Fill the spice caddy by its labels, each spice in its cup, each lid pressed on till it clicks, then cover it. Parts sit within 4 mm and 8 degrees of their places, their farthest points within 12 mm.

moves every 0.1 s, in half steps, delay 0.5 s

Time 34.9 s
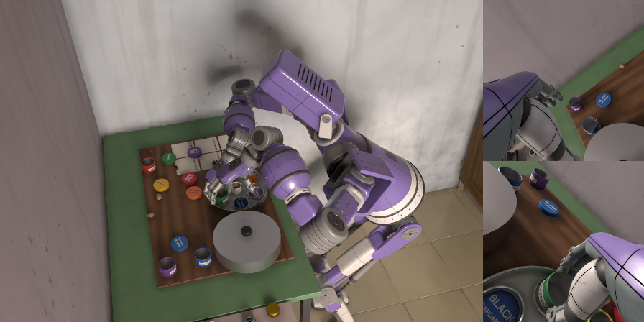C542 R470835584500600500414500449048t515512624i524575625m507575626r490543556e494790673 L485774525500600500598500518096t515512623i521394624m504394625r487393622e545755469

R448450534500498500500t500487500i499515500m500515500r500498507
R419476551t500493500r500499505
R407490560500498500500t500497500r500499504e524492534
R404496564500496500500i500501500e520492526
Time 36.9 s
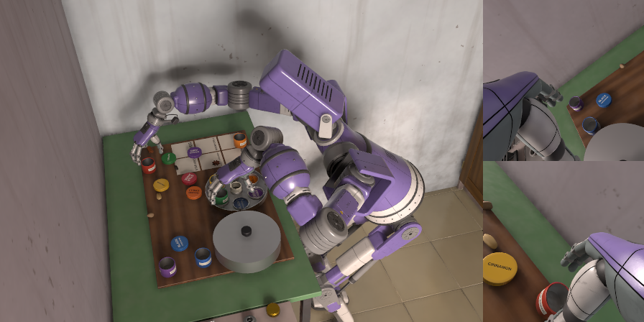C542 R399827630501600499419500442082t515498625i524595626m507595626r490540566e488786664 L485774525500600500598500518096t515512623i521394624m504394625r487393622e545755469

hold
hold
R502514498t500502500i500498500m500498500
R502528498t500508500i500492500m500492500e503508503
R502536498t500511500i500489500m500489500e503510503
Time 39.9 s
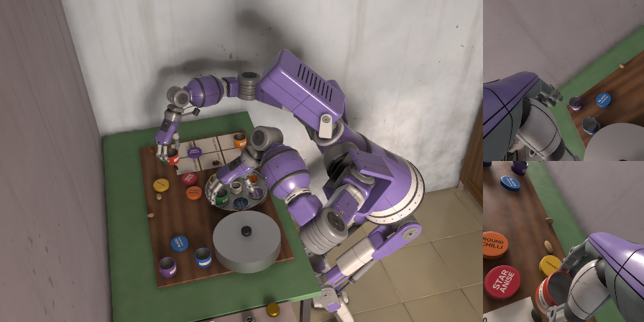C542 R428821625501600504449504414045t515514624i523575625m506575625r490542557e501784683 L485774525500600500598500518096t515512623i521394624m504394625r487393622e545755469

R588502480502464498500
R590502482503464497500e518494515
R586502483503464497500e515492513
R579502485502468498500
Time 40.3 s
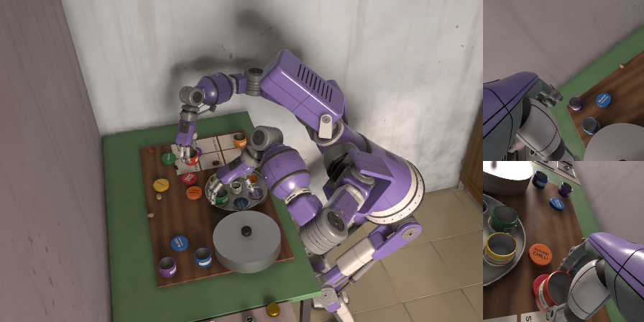C542 R447820621501600506473506404045t515514624i523575625m506575625r490543556e506785688 L485774525500600500598500518096t515512623i521394624m504394625r487393622e545755469

R568504485502472498500
R549502489502480498500
R531502493502488500500
R516500497500494500500
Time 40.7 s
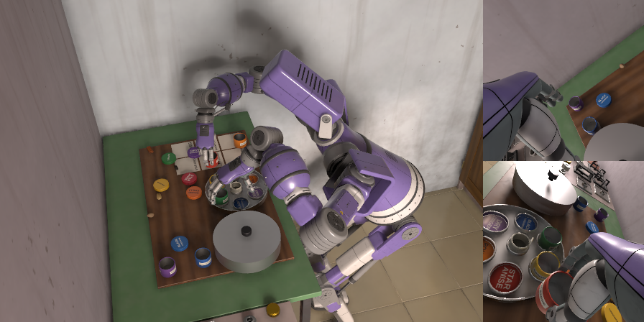C542 R466820617499600509499509400045t515514624i523575625m506575625r490543556e511784692 L485774525500600500598500518096t515512623i521394624m504394625r487393622e545755469

hold
R500500500500500498500
Rt500520497r500501500
R500504500
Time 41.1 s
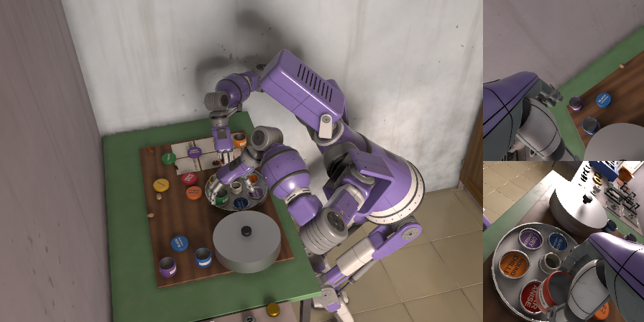C542 R478821615498599510517510402045t515514624i523575625m506575625r490543556e512784693 L485774525500600500598500518096t515512623i521394624m504394625r487393622e545755469

R502522500
R502542500
R502552500
R500550500
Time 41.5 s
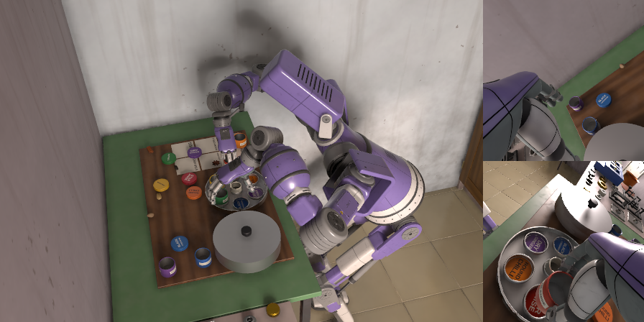C542 R480821615498599510518510402045t515514624i523575625m506575625r490543556e512785693 L485774525500600500598500518096t515512623i521394624m504394625r487393622e545755469

R500538498
R500522498
R502510498498500500500
R502506498496500499500
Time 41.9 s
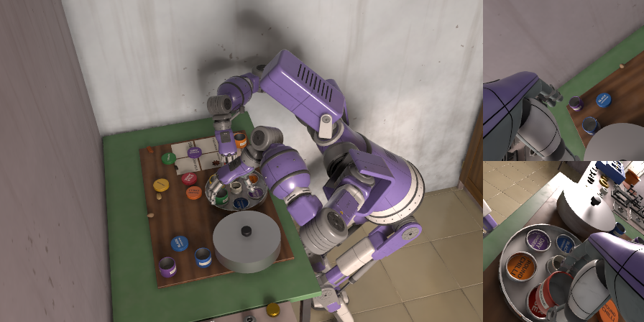C542 R480827614499599510518510402045t514514624i523575625m506575625r490543556e513787694 L485774525500600500598500518096t515512623i521394624m504394625r487393622e545755469

R498506502487500499500
R498506509483500498500
R498504509487500499500
hold
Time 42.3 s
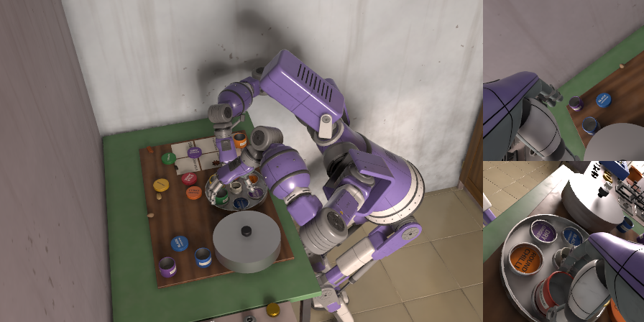C542 R480834614499599510518510402045t514514624i523575625m506575625r490543556e513789694 L485774525500600500598500518096t515512623i521394624m504394625r487393622e545755469

hold
hold
R502502500t501510499i500496499m500495499
R502502500500500498500t501500500i500499500m500499500
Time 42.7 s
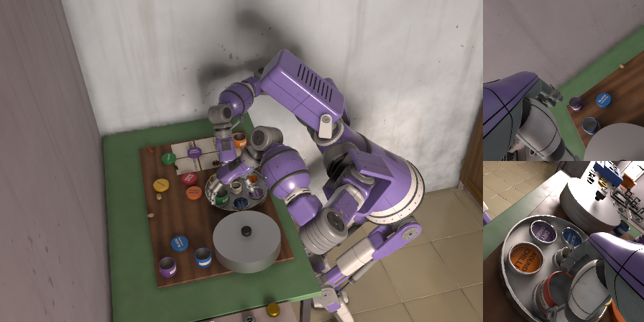C542 R480835615500600501518501402045t514514624i523574625m506574625r490543556e517789696 L485774525500600500598500518096t515512623i521394624m504394625r487393622e545755469

Rt500499500i500501500m500501500
R500498500t500499500i500502500m500502500
R500482498t500499500i500502500m500502500
R501462496500496500500t500498500i500503500m500503500
R503442487500490500500t500493500i500509500m500509500r500498504e484482491
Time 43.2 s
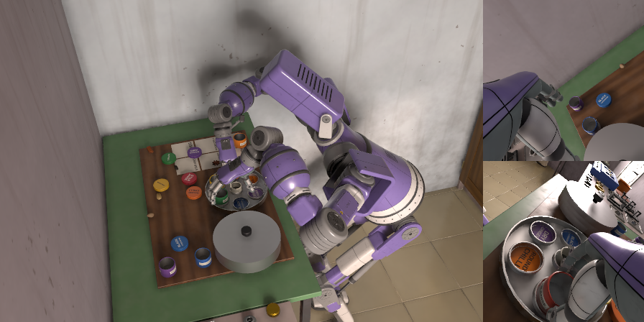C542 R480835615500600500518500402048t514512624i524575625m506575626r490543556e517789696 L485774525500600500598500518096t515512623i521394624m504394625r487393622e545755469

R503432477500482500500t501489500i500514500m500514500r500497506
R506448464500472500500t501490500i500513500m500514500r500497507
R508474455500466500500t501495500i500508500r500499505
R508494453500464500500r500500504
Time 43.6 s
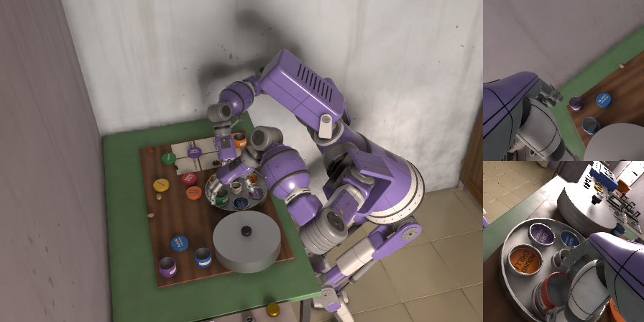C542 R480832615501600500519500402051t514511624i524577625m506577626r490543556e516789696 L485774525500600500598500518096t515512623i521394624m504394625r487393622e545755469

R508504453500464500500
R507516459500468500500
R507524466500472500500
R505526474500480500500
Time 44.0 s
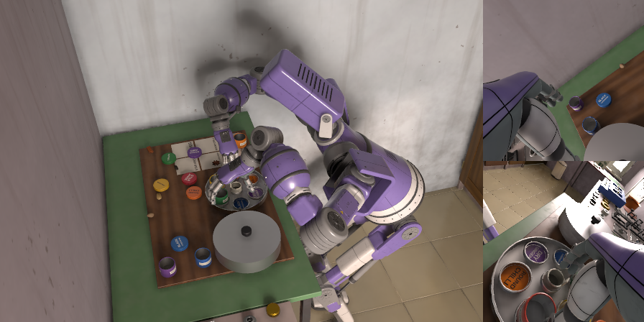C542 R481821608500600500537500407078t515500625i524592626m506593626r490540563e508787689 L485774525500600500598500518096t515512623i521394624m504394625r487393622e545755469

R504522483500486500500e485502481
R502514491e494500493
hold
hold
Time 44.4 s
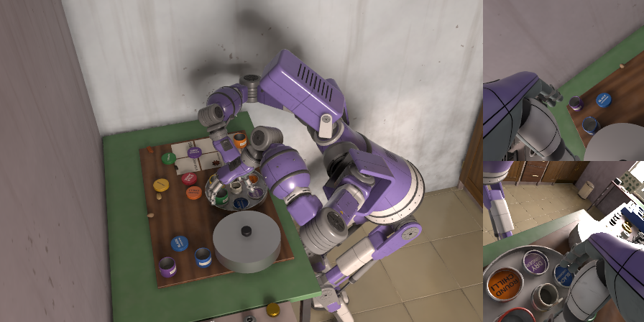C542 R483824599500600500559500419079t515500625i524593626m506594626r490540566e499790679 L485774525500600500598500518096t515512623i521394624m504394625r487393622e545755469

R500500500
R500502500t500502500i500498500m500498500
R500510502t500507500i500493500m500492500
R503520503500498500500t500511500i500489500m500489500
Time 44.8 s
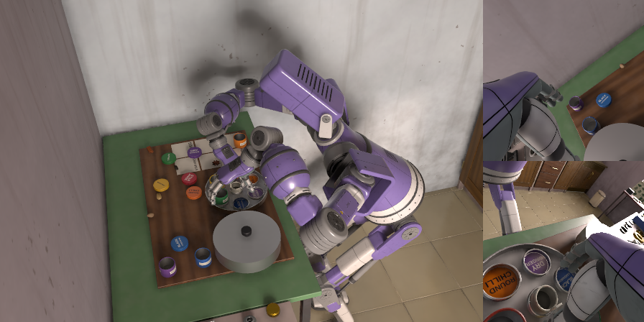C542 R483827596500600500564500423079t515500625i524593626m506594626r490540566e497791677 L485774525500600500598500518096t515512623i521394624m504394625r487393622e545755469

R503526503t500511500i500489500m500488500
R502530502t500510500i500489500m500488500
R500532500t500510500i500488500m500487500
R500530500t500509500i500488500m500487500
R500522500t500510500m500494500
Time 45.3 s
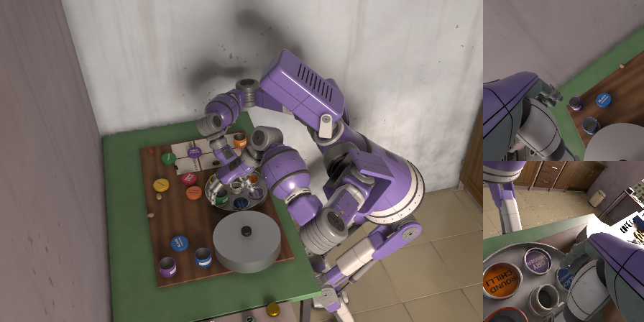C542 R484829597500600500564500423065t515506625i524586626m506587626r490540566e497792677 L485774525500600500598500518096t515512623i521394624m504394625r487393622e545755469

R500514500t500510500i500494500m500494500
Rt500505499i499496499m500496498
R500506500t501511497i499493498m500493497r500500497
Rt502518495i498490497m500490496
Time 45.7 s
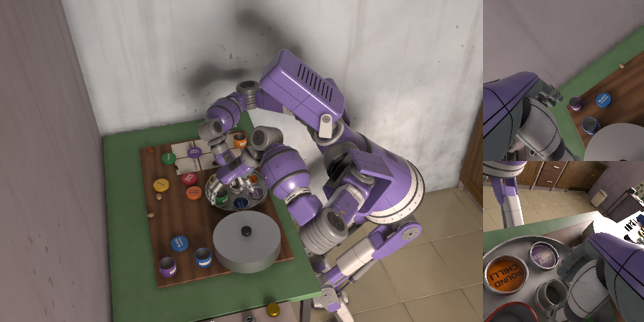C542 R484836597500600500564500423035t515519625i524570626m506569626r490540566e498795678 L485774525500600500598500518096t515512623i521394624m504394625r487393622e545755469

Rm500491497r500500497
Rm500492497r500500497
hold
Rr500500497
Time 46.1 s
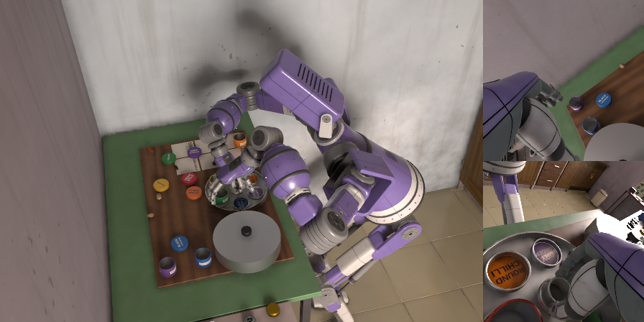C542 R484837597500600500564500423034t515520625i524569626m506568625r490540565e498795678 L485774525500600500598500518096t515512623i521394624m504394625r487393622e545755469

hold
R500502502500498500500r500501497
R500502502500486500500
R500502500500474500500
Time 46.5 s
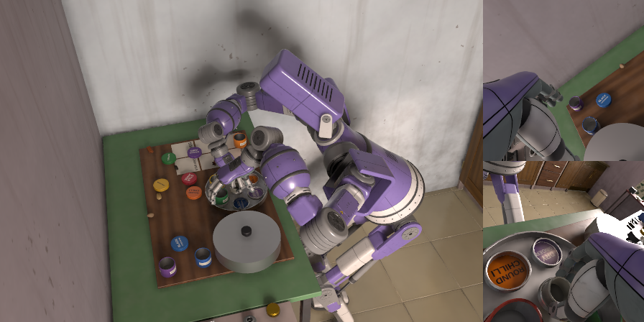C542 R484837597500600500564500423033t515520624i524569625m506568625r490540560e498795678 L485774525500600500598500518096t515512623i521394624m504394625r487393622e545755469

R500502500500480500500r500501499
hold
hold
Rt500513497i499493498m500494498r500501499
R500504500t500505499i500498499m500498499r499500500
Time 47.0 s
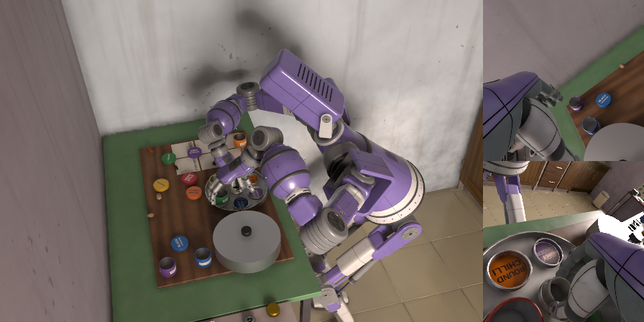C542 R484837597500600500569500428033t516521624i524569625m506568625r490541557e497796676 L485774525500600500598500518096t515512623i521394624m504394625r487393622e545755469

Rt500499500i500501500m500501500r500499500
R500498502t500499500i500501500
R500484502t500499500i500502500m500502500
R500464502t500498500i500502500m500502500e496480501
R499444504500498500500t500495500i500507500m500508500r500500502e494470501
R499432515t500490500i500512500m500513500r500499505
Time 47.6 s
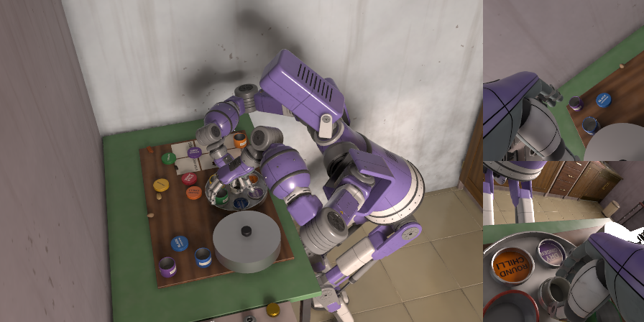C542 R484837597500600500574500432035t516519624i524570625m506568625r490542556e497796675 L485774525500600500598500518096t515512623i521394624m504394625r487393622e545755469

R503448549500498500500t499486500i500516500m500516500r500499505
R504472583500496500500t499484500i500517500m500517500r500499506
R504490602500494500500i500512500m500513500r500500505
R503494606502492500500t500495500
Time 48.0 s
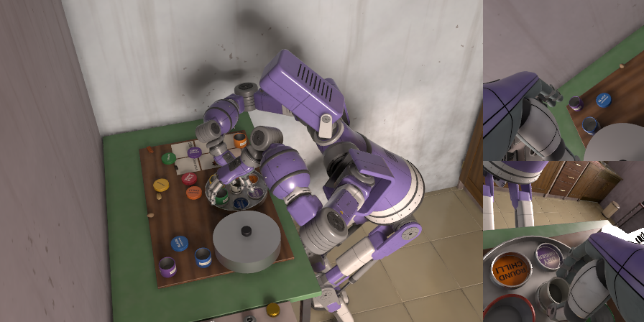C542 R484829598500600500574500433045t516515624i524575625m506575625r490541557e496792675 L485774525500600500598500518096t515512623i521394624m504394625r487393622e545755469

R504496602502492500500r500500502e557482555
R505500603502494500500
R505502605500494500500
R503504604500494500500
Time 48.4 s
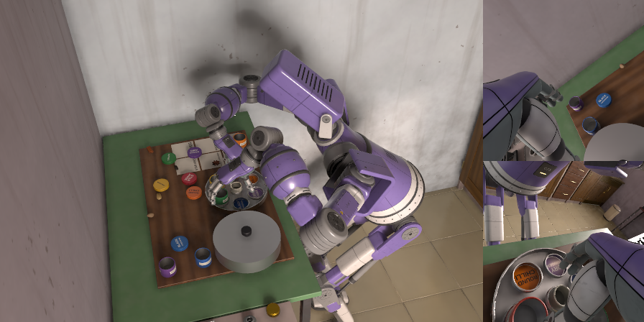C542 R485823615500600499576500435081t515498624i524594626m506594625r490540565e503789685 L485774525500600500598500518096t515512623i521394624m504394625r487393622e545755469

R503508604502494498500
R504512600502494500500
R504518589502494500500
R502520575502494500500
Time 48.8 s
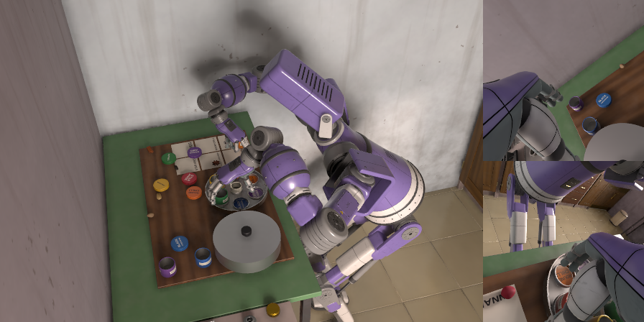C542 R486823637499600499579500439082t515498624i524595625m506596625r490540566e516786696 L485774525500600500598500518096t515512623i521394624m504394625r487393622e545755469

R502518555
R501514533
R501508514
R499504504
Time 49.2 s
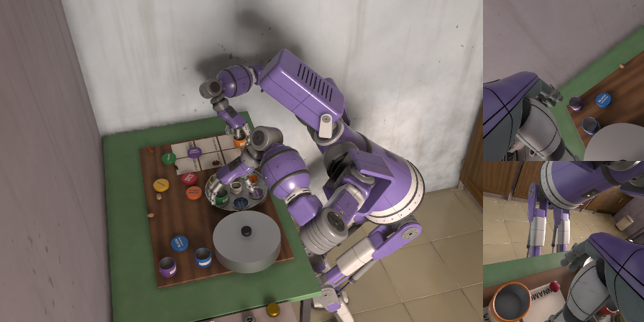C542 R486825655500600499581500442082t515498624i524595625m506596625r490540566e526784702 L485774525500600500598500518096t515512623i521394624m504394625r487393622e545755469

hold
hold
R502514502t500503500i500498500m500497500
R503528503t500508500i500492500m500491500
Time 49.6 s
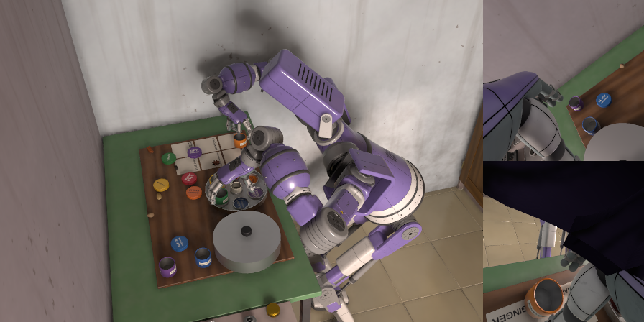C542 R487828664500600500582500443082t515498624i524595625m506596625r490540566e530783703 L485774525500600500598500518096t515512623i521394624m504394625r487393622e545755469

R503534503t500512500i500488500m500488500
R501534504t500511500i500489500m500488500
R500526502t500511500i500489500m500488500
R500512500t500510500i500488500m500488500
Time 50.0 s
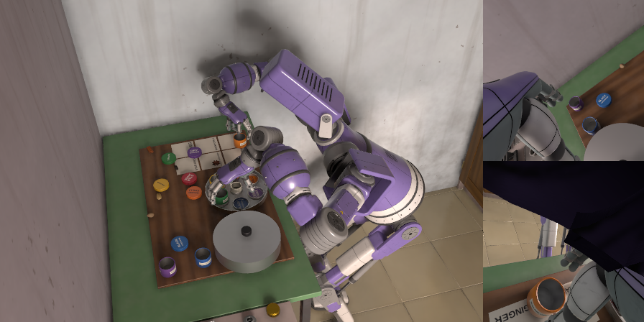C542 R487829664500600500582500443081t515499624i524595625m506595625r490540566e530783703 L485774525500600500598500518096t515512623i521394624m504394625r487393622e545755469

R500504500t500510500i500490500m500495500
Rt500499500i500499500m500499500
Rt500506499i499498499m500497499r500500499
R500502500t501514498i499494499m500493498r500500497
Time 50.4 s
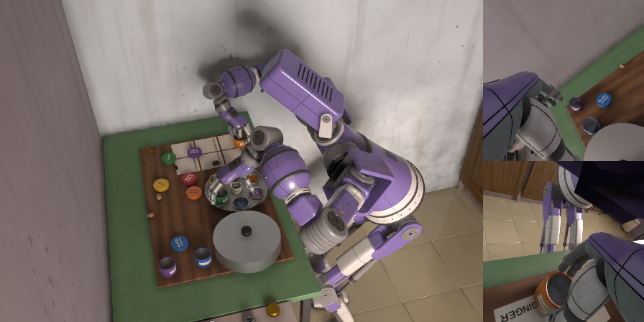C542 R487836665500600500582500443050t515514625i524579626m506578625r490540566e530784703 L485774525500600500598500518096t515512623i521394624m504394625r487393622e545755469

Rt501519497i499491499m500491498
Rm500491498r500500497
R500498500t501520496i499489498m500489497r500500497
R502490498r500500497
R502478491r500500497
R505462476500502502500
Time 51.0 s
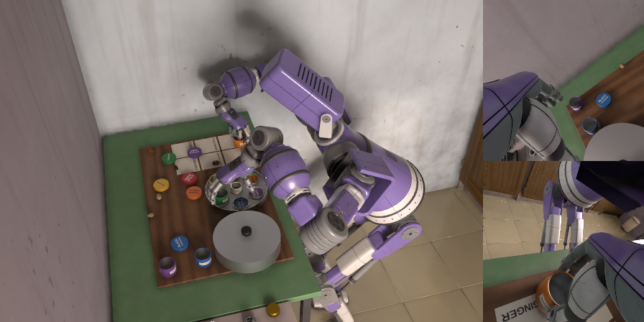C542 R487837665500600500582500443046t515515624i524576625m506576625r490540564e530784703 L485774525500600500598500518096t515512623i521394624m504394625r487393622e545755469

R507454459500504502500r500501497
R513454438503506503500
R515462421503506503500
R517472410501508504500t502520497r500501499e473496490
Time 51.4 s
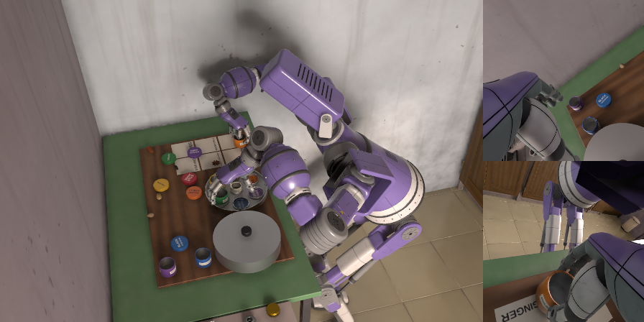C542 R487835664500600500582500443045t515515624i524575626m506576625r490540560e530784704 L485774525500600500598500518096t515512623i521394624m504394625r487393622e545755469

R520482405500508502500
R520490405503508503500
R520496405503508503500m500490498r500501499
R518500404501510504500
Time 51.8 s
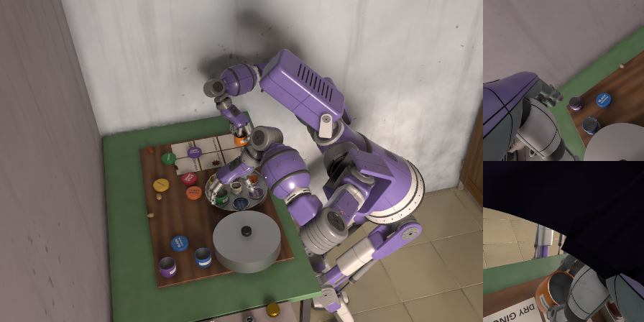C542 R489826654498600502580503441045t515515624i524575625m506576625r490541557e528784703 L485774525500600500598500518096t515512623i521394624m504394625r487393622e545755469

R518500406501508504500
R516500416501508504500
R515500429500506502500
R511500450500504502500
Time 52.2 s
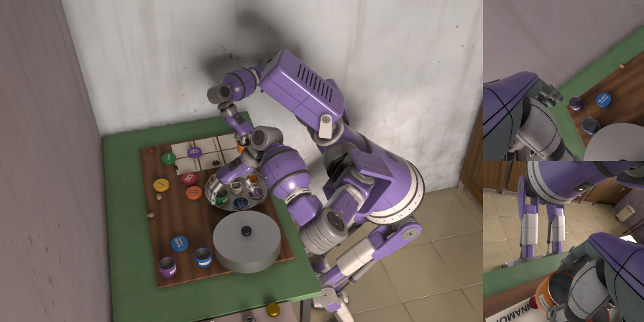C542 R493823634495600505577507436045t515515624i524575625m506575625r490542556e519784698 L485774525500600500598500518096t515512623i521394624m504394625r487393622e545755469

R509500465500504500500
R502500483500502500500
hold
R500500500
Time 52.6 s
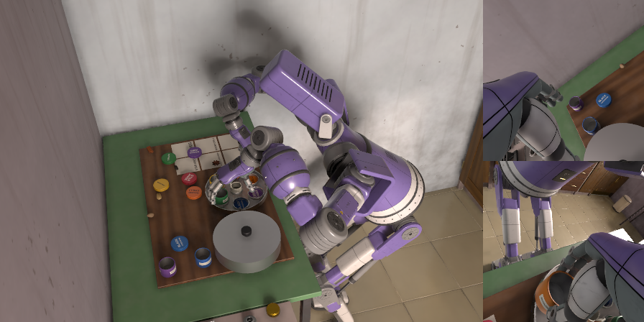C542 R497823615493600507573510432045t515515624i524575625m506575625r490543556e508787690 L485774525500600500598500518096t515512623i521394624m504394625r487393622e545755469

hold
R500504500
R500520500
R502536498e505506505
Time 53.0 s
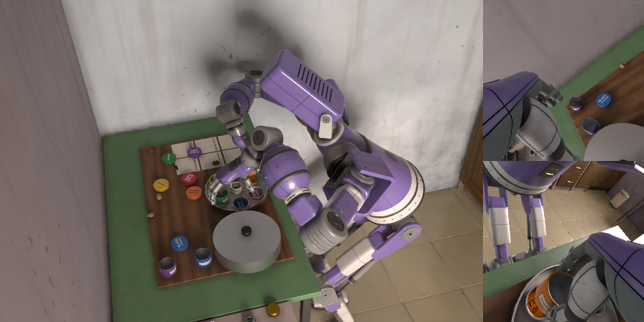C542 R498823609493599508571511431045t515515624i524575625m506575625r490543556e505787687 L485774525500600500598500518096t515512623i521394624m504394625r487393622e545755469

R502544500
R500544500
R500532500
R500520500
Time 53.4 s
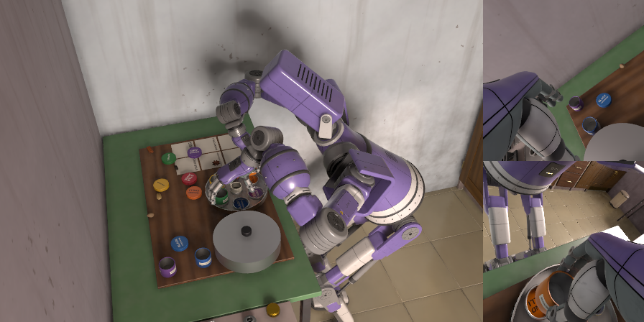C542 R498825609493599507571510431045t515515624i524575625m506575625r490543556e506788687 L485774525500600500598500518096t515512623i521394624m504394625r487393622e545755469

R502510498498500498500
R502506498495500497500
R498506502492500492500
R495506505487500489500
